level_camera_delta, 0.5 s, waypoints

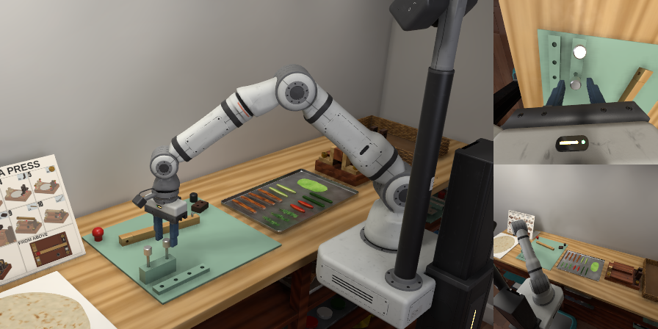R -186 777 1278, 0 100 0, -82 0 58, 42. Base. Camera 890, 2 40 92, 100 -4 0

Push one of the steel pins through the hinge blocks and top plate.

R501507501500500500460 B500500500
